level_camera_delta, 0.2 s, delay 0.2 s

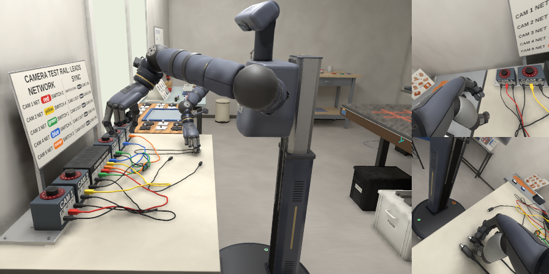R -45 525 1406, 7 100 2, 26 0 -96, 12, tips 16 35 123, 23 61 124, 6 63 124, -10 40 65, -21 39 58. L -226 243 798, -5 100 6, 81 0 59, 33, tips 15 -22 124, 23 -71 125, 6 -71 125, -10 -40 66, -22 -39 59. Base. Camera 544, 0 31 95, 100 -1 0

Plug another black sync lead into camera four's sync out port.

R500506500500500500507t499494502i500504501m500501501r500500501l500500501 L500500500t500500501i500501500m500500500r500500500l500500499 B500500500
